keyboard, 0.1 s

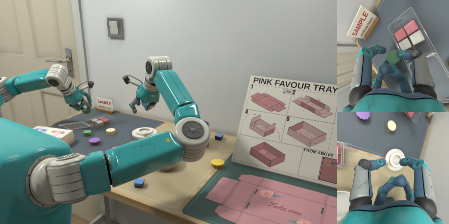R -103 402 1115, -32 83 47, 83 0 56, 43, tips 0 -28 123, 28 0 123, 0 28 123, 17 0 79. L -367 472 1317, 31 82 48, 84 1 -55, 24, tips 0 19 122, 28 0 123, 0 -18 123, 17 0 79. Base. Camera 540, -1 35 94, 100 2 0

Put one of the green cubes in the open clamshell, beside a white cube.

L> d4 f2 s7 e3 x15
